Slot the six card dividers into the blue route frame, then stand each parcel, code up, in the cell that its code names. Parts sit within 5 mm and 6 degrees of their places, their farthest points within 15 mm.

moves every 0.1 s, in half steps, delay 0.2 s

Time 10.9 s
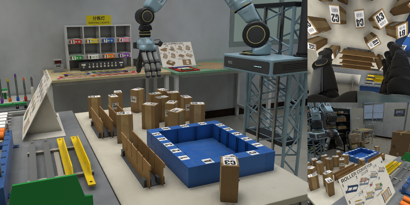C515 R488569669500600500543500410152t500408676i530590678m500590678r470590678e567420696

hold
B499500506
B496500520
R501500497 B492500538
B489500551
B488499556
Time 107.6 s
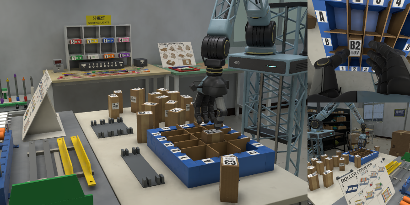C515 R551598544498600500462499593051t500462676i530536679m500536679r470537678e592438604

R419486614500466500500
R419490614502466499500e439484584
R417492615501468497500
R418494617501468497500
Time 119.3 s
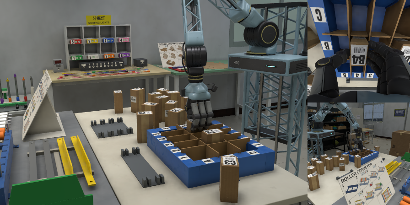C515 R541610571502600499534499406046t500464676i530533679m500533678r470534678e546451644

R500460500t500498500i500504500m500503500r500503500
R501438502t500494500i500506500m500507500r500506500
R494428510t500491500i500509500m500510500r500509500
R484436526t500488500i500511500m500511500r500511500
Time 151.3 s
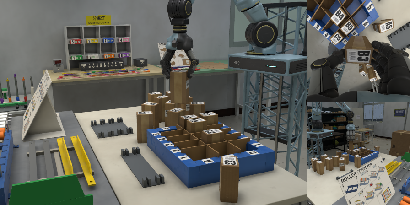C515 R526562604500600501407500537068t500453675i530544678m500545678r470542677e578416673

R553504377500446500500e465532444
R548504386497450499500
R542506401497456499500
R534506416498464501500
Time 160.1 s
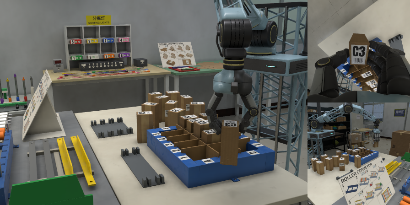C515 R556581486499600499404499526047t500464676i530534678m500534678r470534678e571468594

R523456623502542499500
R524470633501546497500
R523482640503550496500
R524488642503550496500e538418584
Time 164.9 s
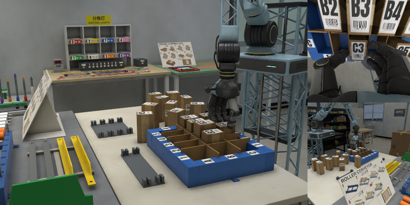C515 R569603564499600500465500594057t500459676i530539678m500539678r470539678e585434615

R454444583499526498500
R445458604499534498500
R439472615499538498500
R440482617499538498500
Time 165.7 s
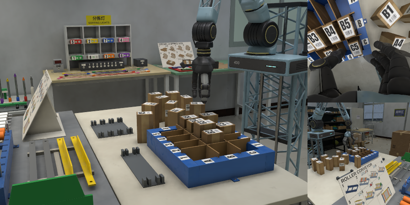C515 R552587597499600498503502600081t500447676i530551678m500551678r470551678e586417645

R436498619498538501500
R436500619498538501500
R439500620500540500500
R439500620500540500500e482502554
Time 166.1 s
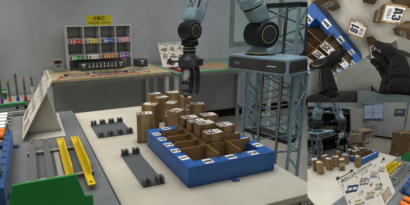C515 R539586622499600497531503595081t500447676i530551678m500551678r470551678e583416658

R438500618501540502500e480504555
R438500618501538502500
R440502613501536502500
R445504606499534503500
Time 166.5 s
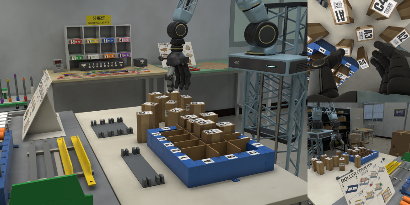C515 R524586650498600497560504580081t500447676i530551678m500551678r470551678e579416670

R453506593499530503500
R461508578501526502500
R469510558501520502500
R478512540501514502500e481512521
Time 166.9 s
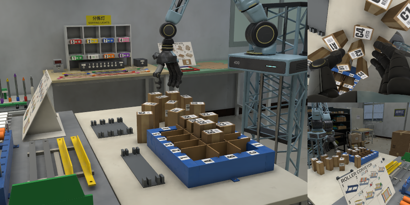C515 R513587671496600496577505564081t500447676i530551678m500551678r470551678e575418680

R487520524500508500500
R495528512
R498528501
R502520499
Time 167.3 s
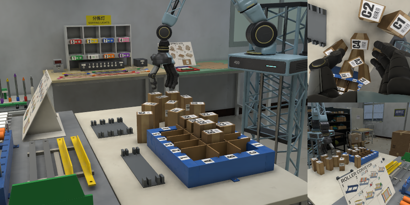C515 R509591679496600496582505557081t500447676i530551678m500551678r470551678e570421684

R502510499
R500504500
hold
hold
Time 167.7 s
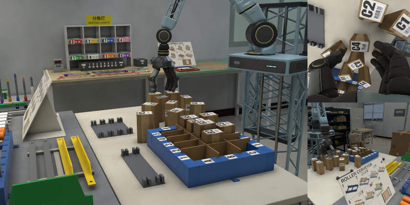C515 R509594678496600497582505557081t500447676i530551678m500551678r470551678e567423684

R500510500501500502500
R501524502
R501538502
R500544500
R500546500
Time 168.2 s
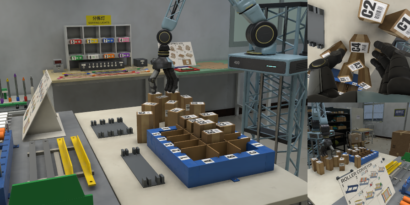C515 R509596679495600497582506557081t500447676i530551678m500551678r470551678e565425684

R502542499t500502500i500498500m500498500r500498500
R500532500t500505500i500495500m500495500r500495500
R500520500501502502500
R500510500t500505500i500495500m500495500r500495500
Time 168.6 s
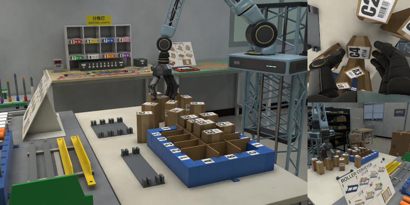C515 R509606679495600497582506557081t500447676i530551678m500551678r470551678e558430684

R502504499t500505500i500495500m500495500r500495500
Rt500501500i500499500m500499500r500499500
Rt500503500i500499500m500498500r500499500
R500498500t500507499i500497500m500496500r500498500
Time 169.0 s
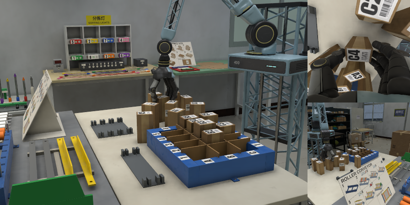C515 R509609679495600497582506556072t500451676i530546678m500547678r470546678e556432683

R500486500t500510498i500496499m500495499r500496499
R500468500500498500500
R502436499500496500500t500510499i500493499m500492499r500496500e549460509
R503408496500494500500m500491499r500497500
R504382491500486500500m500490499
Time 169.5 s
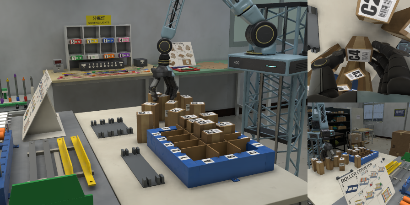C515 R509606679495600497582506557069t500454675i530545678m500547678r470541677e558430683

R507370483499474498500t500509499
R513370473499454498500
R521378465499436498500
R525400456497420499500e587462517
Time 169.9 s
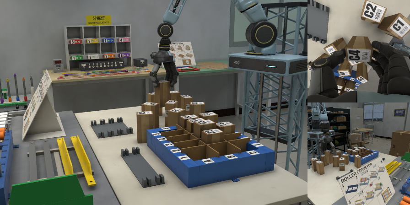C515 R510584677495600497576506565068t500454676i530544678m500546678r470539677e576417684

R528424448497412499500e564474517
R529452445497406499500
R529472445499406498500t500508499m500492499
R529488445499406498500
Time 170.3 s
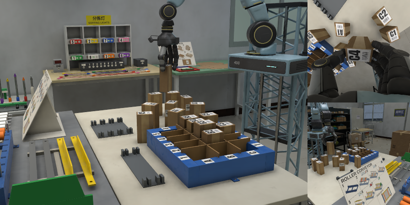C515 R515564670496600495541506591068t500454676i530544678m500546678r470539677e594408686

R529496445498406496500
R529500445496408497500e491504509
R529500445496408497500e491504509
R530500447497408499500e489504505
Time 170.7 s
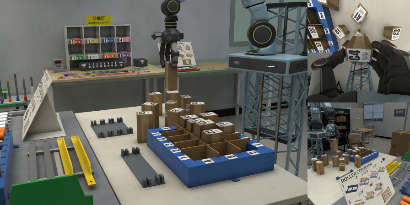C515 R521559657502600494467506594069t500454676i530544678m500546678r470539677e597407686

R529500445499406498500e487504502
R530500445499408498500e487506500
R529500445499408498500e484506499
R531500446499408498500e483506497
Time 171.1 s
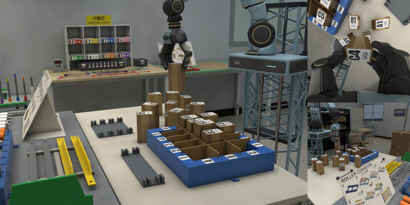C515 R528559646506600496416508553069t500454676i530544678m500546678r470539677e595408687

R530500445501408497500e480508496
R530500445501408497500
R530498445499408498500
R529498445499408498500
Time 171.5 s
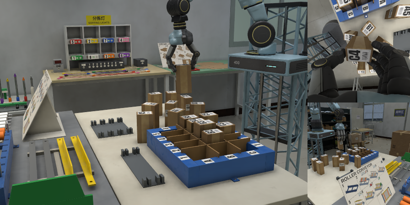C515 R534559635508600501401508490069t500454676i530544678m500546678r470539677e592409686

R530500447501408497500e476510496
R531500446501408497500e471512496
R530500445499408498500e473512496
R531500446500408500500e474512493
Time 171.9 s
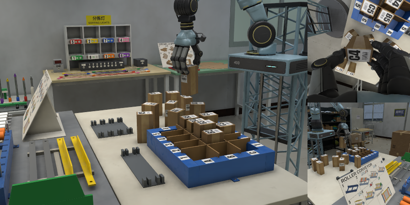C515 R540559624507600507429510431069t500454676i530544678m500546678r470539677e588411685

R531500446500408500500e474514493
R531500446500408500500e474514493
R533500445500408500500e471516492
R533500445500408500500e470518493
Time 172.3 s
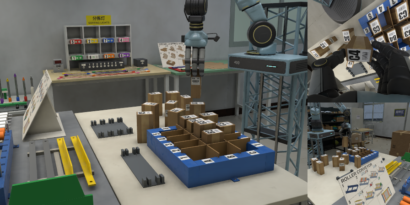C515 R546559613501599511487511401069t500454676i530544678m500546678r470539677e583413683

R531500446500408500500e466520495
R530500449500408500500e464522496
R532500448501408502500e462524495
R532500448501408502500e458528496
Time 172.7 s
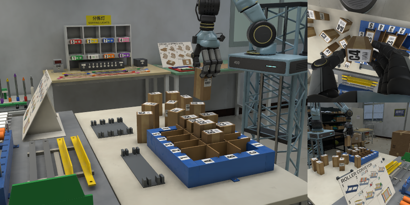C515 R552559603495599510543511411069t500454676i530544678m500546678r470539677e576417682

R530502449500408500500
R529504450498412501500
R528506453498418501500
R526506458498428501500e454536494
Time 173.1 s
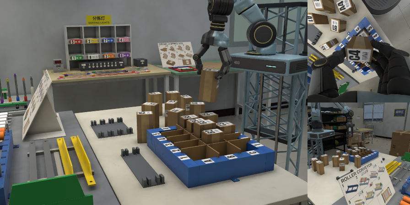C515 R559559590488599504593513464069t500454676i530544678m500546678r470539677e568423681

R521506465500438500500e455538496
R513510476500452500500
R511512481498466501500
R507520487498480501500
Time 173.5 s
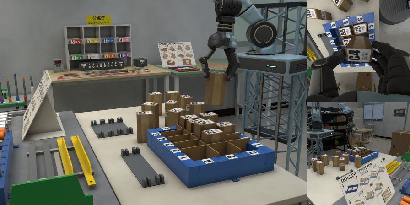C515 R564561582487599497598513516069t500454676i530544678m500546678r470539677e558430680

R504526496
R502528499499498498500
R501522502
R501512502500500500500
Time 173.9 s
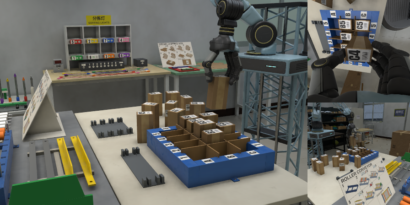C515 R566564579487599495593514533069t500454676i530544678m500546678r470539677e554433677

hold
hold
hold
hold
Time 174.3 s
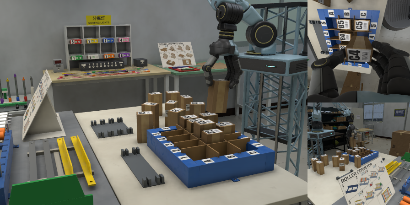C515 R566568579488599495593513533069t500454676i530544678m500546678r470539677e553435676

hold
R499512503
R498530505502500499500
R498558505e474528470
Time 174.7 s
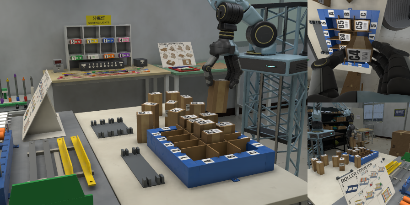C515 R566568579488599495593513533069t500454676i530544678m500546678r470539677e553435676

R498580501e466540459
R500594500e462548452
R503596501e463552449
R503590501e464552451
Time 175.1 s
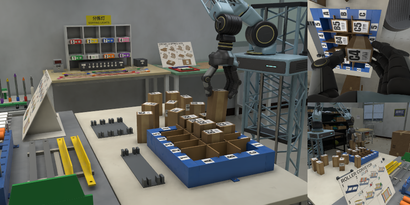C515 R566581579488599496594512533069t500454676i530544678m500546678r470539677e548440671

R503582501e469550455
R501564502e477540467
R501546502e484530477
R500530500e490522485
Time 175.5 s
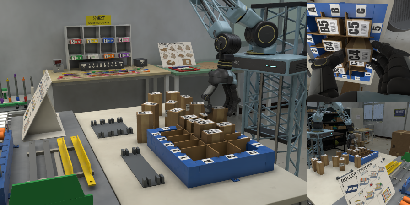C515 R566600579488599496594512533069t500454676i530544678m500546678r470539677e541451661

R500520500e494516487
R500510500e496508496
hold
hold
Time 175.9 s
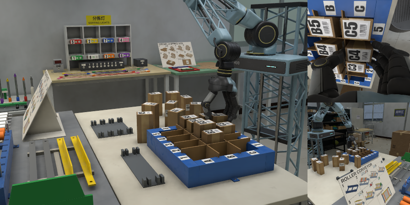C515 R566606580488599496594513533069t500454676i530544678m500546678r470539677e538456657

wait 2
R501502502t500506499i500495499m500494499
Rt500502500i500498500m500498500
R500502500t500499500i500501500m500501500
Rr500501500
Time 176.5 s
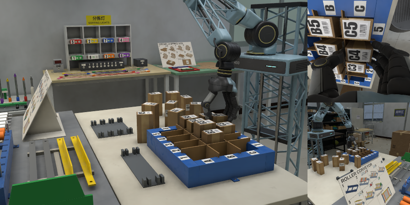C515 R566606580488599495593513533069t500454676i530544678m500546678r470539677e538456657

Rt500499500i500501500m500501500r500502500
Ri500501500m500501500
R500498500t500498500i500503500m500503500r500504500
R500484500t500498500i500503500r500503500
R500468500t500499500i500498500m500498500r500499501
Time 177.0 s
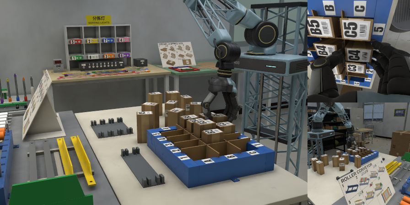C515 R566607580488599495593513533073t500452676i530546678m500548678r470540677e538456657

R500446500500502500500i500495500m500493500r500497501e521464525
R496434502500504500500m500490500e524458535
R476434505500512500500i500495500m500495500e522460545
R450444512501524497500i500495500m500495500r500499500
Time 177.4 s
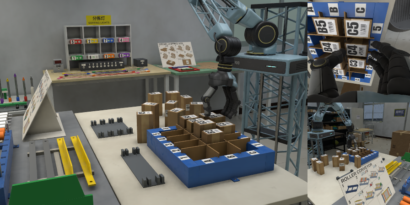C515 R566600579488599495594513533073t500451676i530546678m500547678r470541678e540452659

R414456516503542496500t500502500i500499500m500499500r500499500
R384466522502558495500t500506500i500499500m500497500r500497500
R368480526500566496500t500503500i500498500r500499500e491506549
R360490529500570496500t500505500e484516544
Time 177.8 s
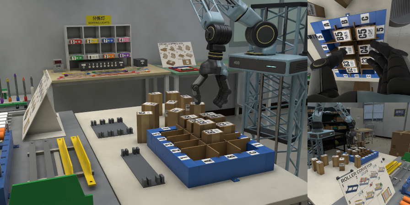C515 R553587582489599499599511511066t500451676i530541678m500541678r470539678e544445669

R360496529500572496500t500505500r500501500e480522532
R360498528499572498500t500505500e481522525
R360502529499570498500i500498500m500497500r500499500e479526520
R360504529497570499500t500501500i500499500m500499500r500501500e479530515
